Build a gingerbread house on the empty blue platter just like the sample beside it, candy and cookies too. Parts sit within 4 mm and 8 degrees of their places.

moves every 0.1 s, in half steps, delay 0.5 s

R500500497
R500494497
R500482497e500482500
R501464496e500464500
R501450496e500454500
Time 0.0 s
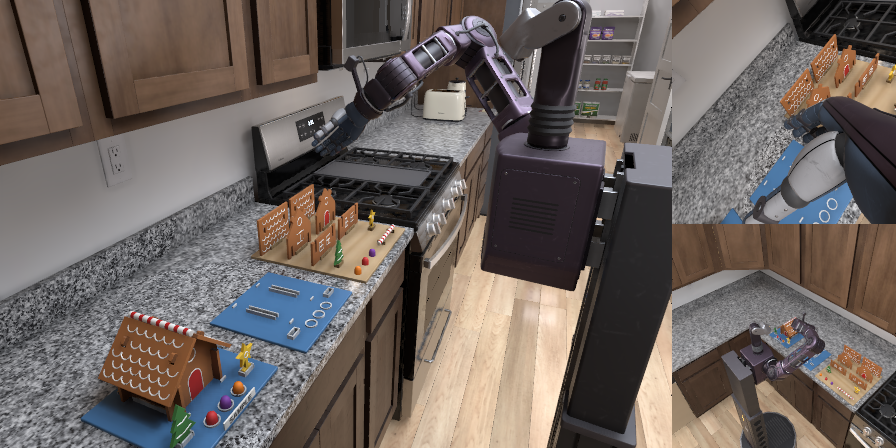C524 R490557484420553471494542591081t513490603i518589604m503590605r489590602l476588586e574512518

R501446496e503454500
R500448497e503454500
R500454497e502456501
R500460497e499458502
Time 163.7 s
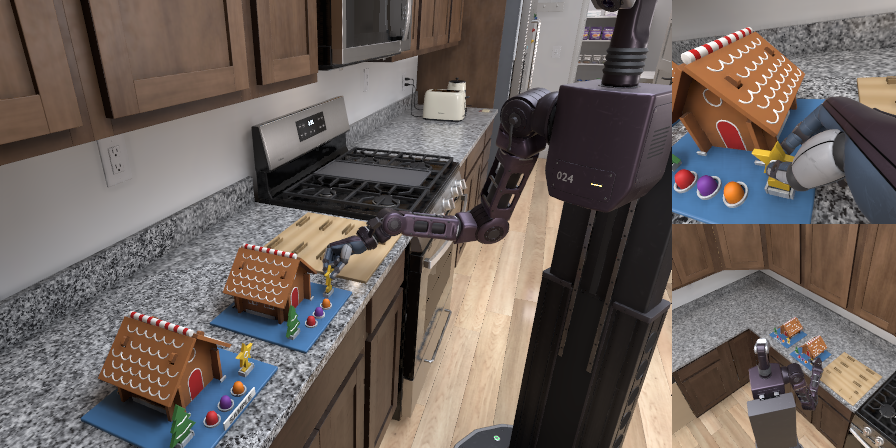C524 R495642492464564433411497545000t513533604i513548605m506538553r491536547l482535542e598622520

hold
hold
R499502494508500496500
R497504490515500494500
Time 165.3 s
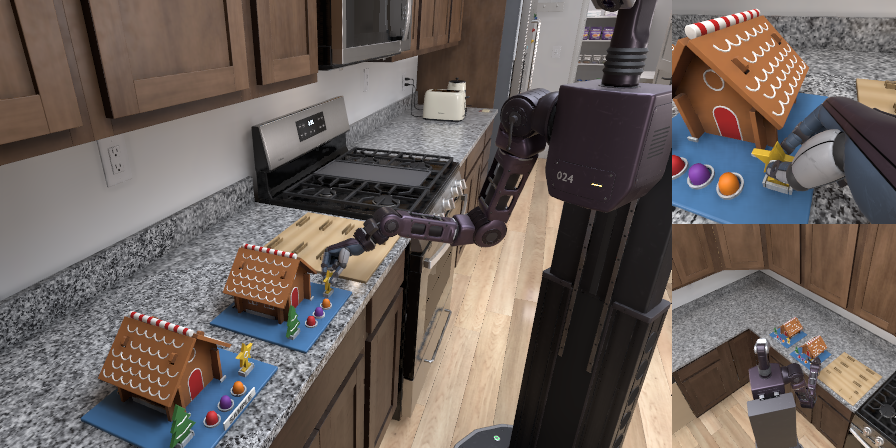C524 R494645491468575441411497545000t513533604i513548605m506538553r491536547l482535542e595623517

Ri500503500m500500505r500498506l501498505
Rt500499500m500500503r500500503l500499502
Ri500499500m500498504r500500503
R503496500m500499504r500500502l500500501
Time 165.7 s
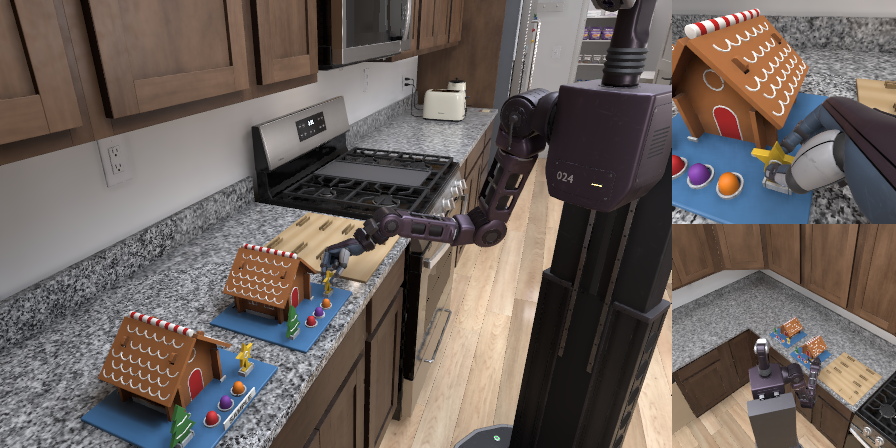C524 R494645491468575441411497545002t513530604i513551605m506538553r491536547l482535542e595623517

R507488510
R513478525r500500502
R527472541m499501501l500500501
R535470547m499501501r500500501l500500501
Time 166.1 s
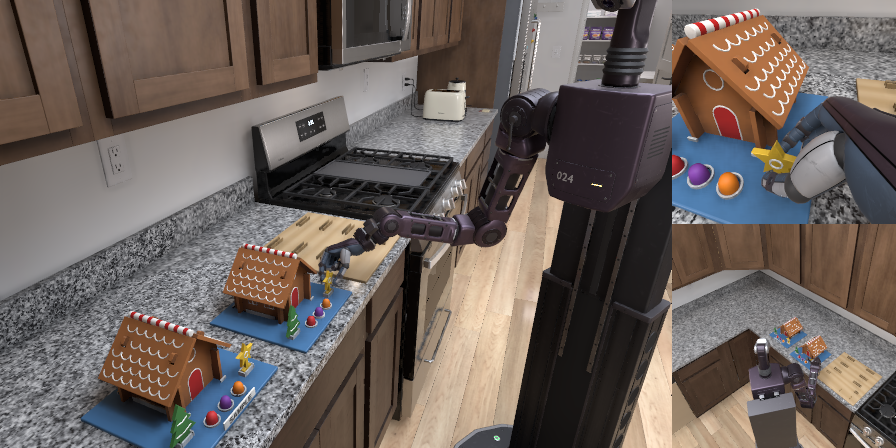C524 R494645491468575441411497545012t512522604i513557605m506537557r491534552l482533547e595623517

R527478533l500500501
Rm500500501l501500501
hold
Rl501500501
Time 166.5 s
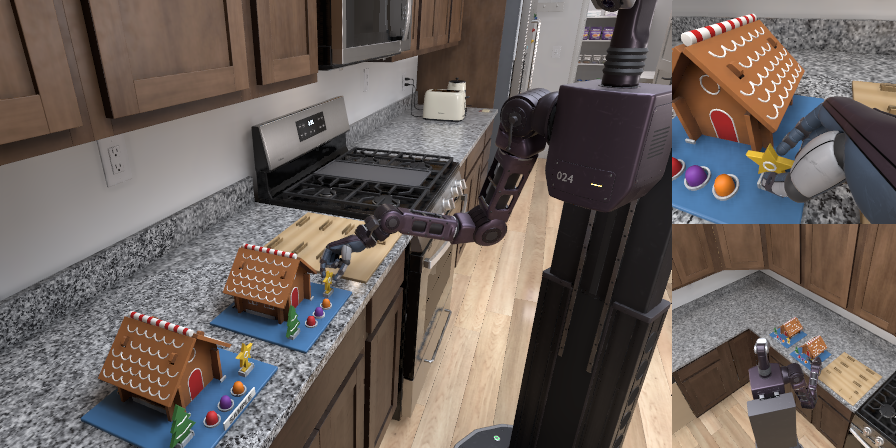C524 R495643493468575442411497545011t513523604i513556605m506536561r492534554l482533548e596623519

Rl500500501
hold
R504496498t500495500i500504500
R525476494t500483500i500516500
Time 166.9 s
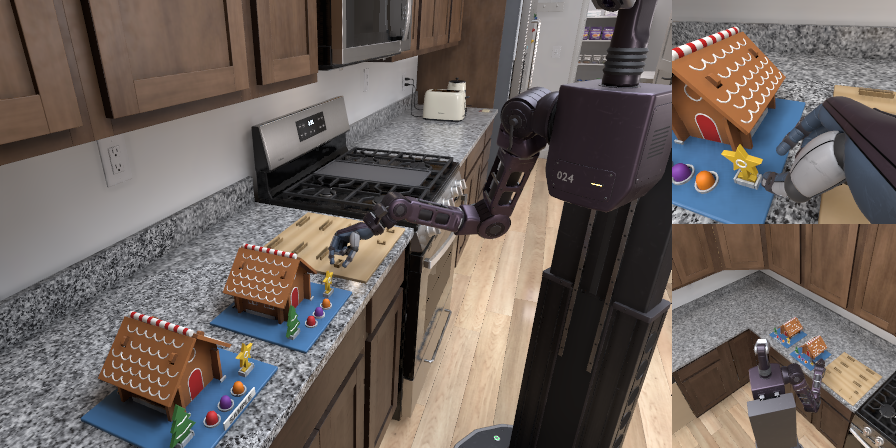C524 R500638500468574441411497545011t513523604i513556605m505537562r492534555l482533549e601621525

R548452489t500473500i500527500
R565436487t500472498i500528498
R569434485t500481498e540488530
R568436484500500500500e535484537
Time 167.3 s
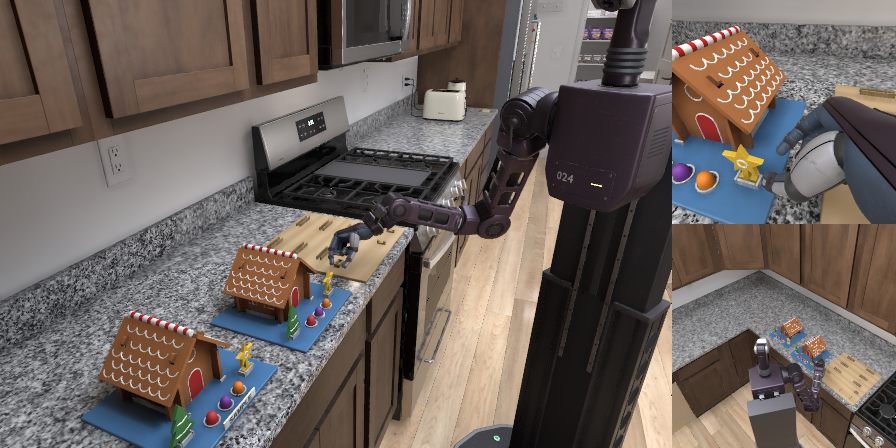C524 R500638500468574441411497545011t513523604i513556605m505536562r492534555l482533550e601621525

R562438484e531488526
R541458489
R518484493
hold
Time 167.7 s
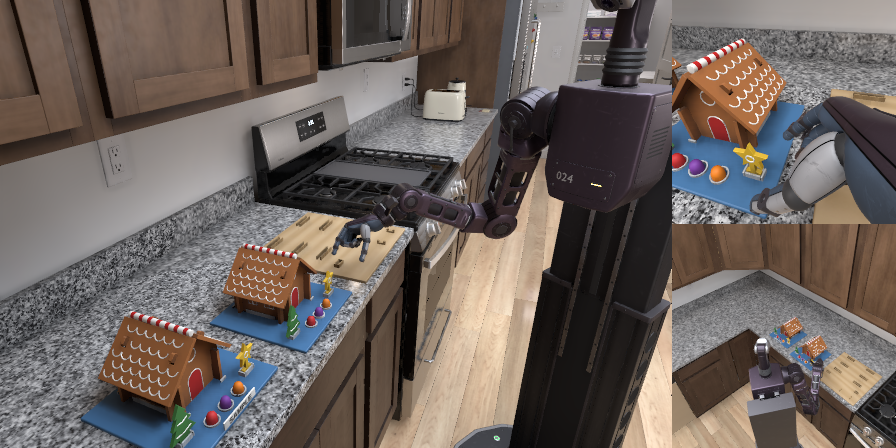C524 R508630499468575442411497545048t513498605i512582606m505536562r492534555l482533550e606621525

hold
hold
hold
hold
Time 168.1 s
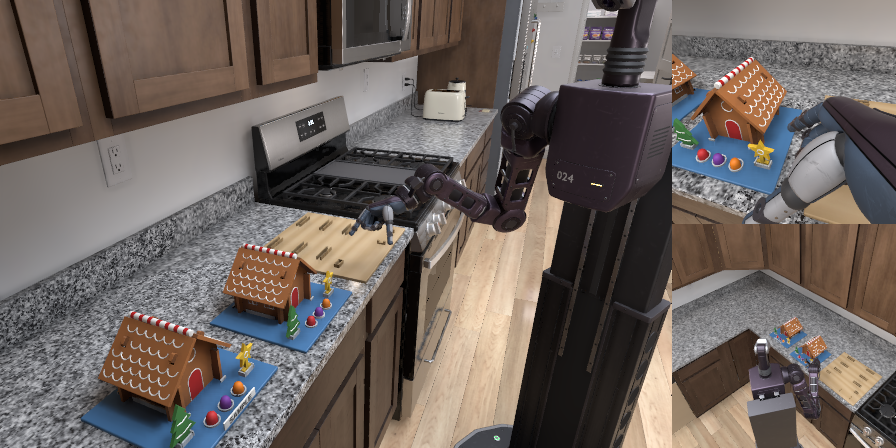C524 R520619496467575442411497546061t513489603i513589604m505536562r492534555l482533550e612619530

hold
hold
hold
hold
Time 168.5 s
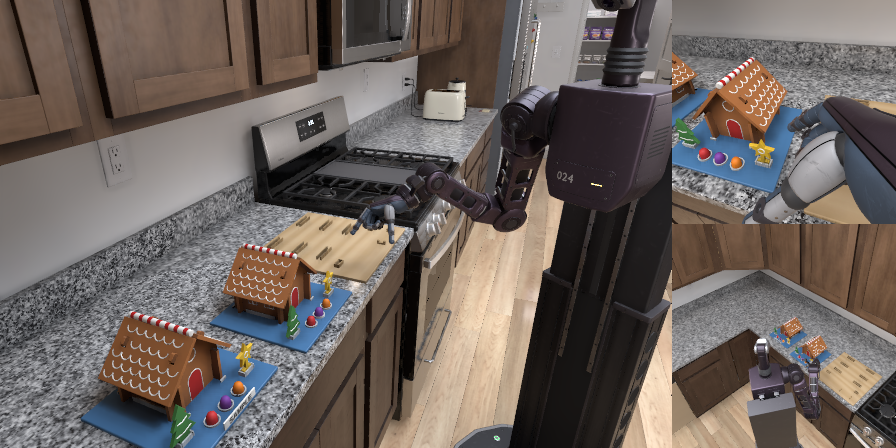C524 R520619496468574442411497545061t513489603i513589604m505536562r492534555l482533550e613619530

hold
hold
hold
hold
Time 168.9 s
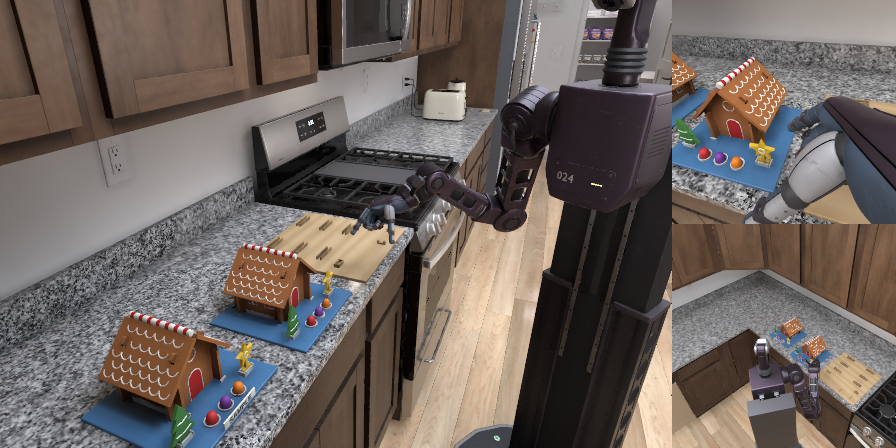C524 R520619496468574442411497545061t513489603i513589604m505536562r492534555l482533550e613619530

hold
hold
hold
hold
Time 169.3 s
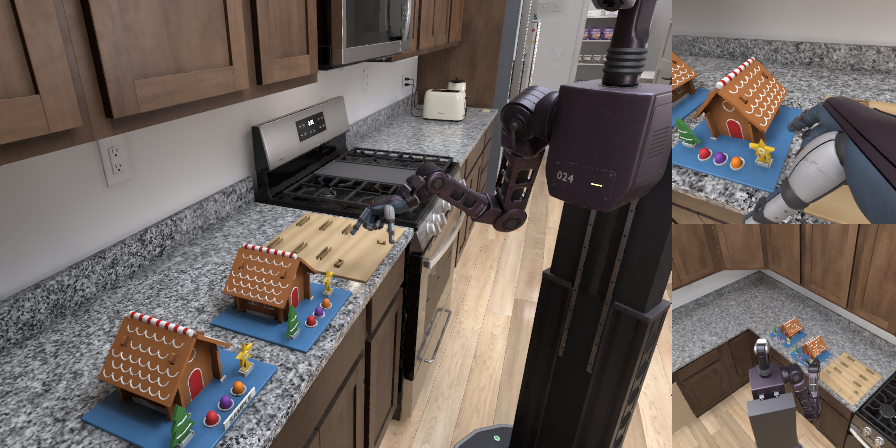C524 R520619496468574442411497545061t513489603i513589604m505536562r492534555l482533550e613619530

done
